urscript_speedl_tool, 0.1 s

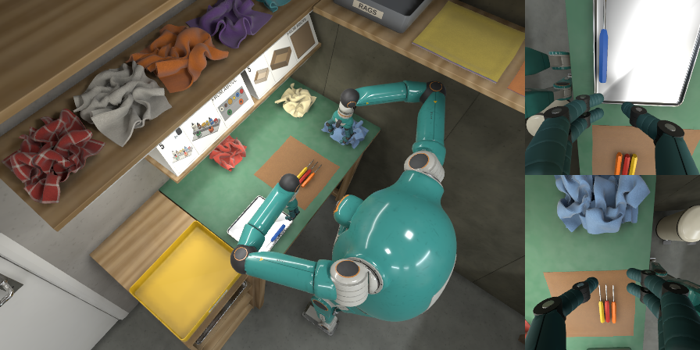R 343 1278 958, -1 100 0, 79 1 -62, 39, tips 0 -29 145, 12 28 147, -12 28 147. L 108 1344 624, 0 100 1, -79 0 62, 24, tips 0 21 146, 12 -20 147, -12 -20 147. Base. Camera 1422, 1 86 51, 100 -1 0

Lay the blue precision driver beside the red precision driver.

speedl(in_tool([0.000, 0.000, 0.000, 0.00, 0.00, 0.00]), a=5) # right
rq_move(175) # right
set_thumb([0.000, 0.000, 0.000]) # right
set_index([0.000, 0.000, 0.000]) # right
set_middle([0.000, 0.000, 0.000]) # right
speedl(in_tool([0.175, -0.044, 0.021, 0.00, 0.00, 0.00]), a=5) # left
rq_move(207) # left
set_thumb([0.000, 0.000, 0.000]) # left
set_index([0.000, 0.000, 0.000]) # left
set_middle([0.000, 0.000, 0.000]) # left
set_base([0.000, 0.000, 0.00])
